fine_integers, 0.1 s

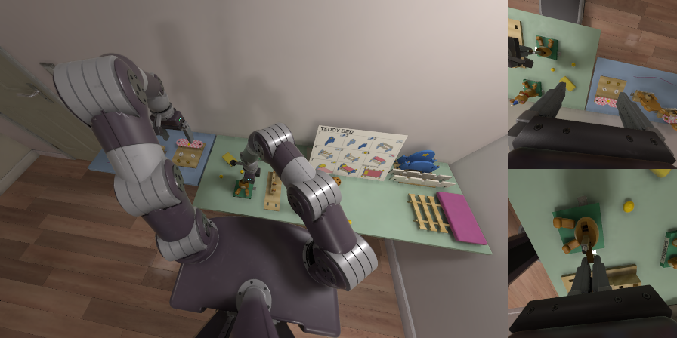R 410 79 101, 1 -3 -100, 100 -1 1, 9. L 419 376 383, 0 0 -100, 0 100 0, 94. Base. Camera 10 12 909, 50 7 -86, 14 -99 0
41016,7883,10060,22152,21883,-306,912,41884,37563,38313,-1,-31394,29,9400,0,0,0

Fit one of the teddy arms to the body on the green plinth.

40957,7849,9571,22151,21880,-299,0,41883,37559,38313,-1,-31384,32,9400,23,23,0
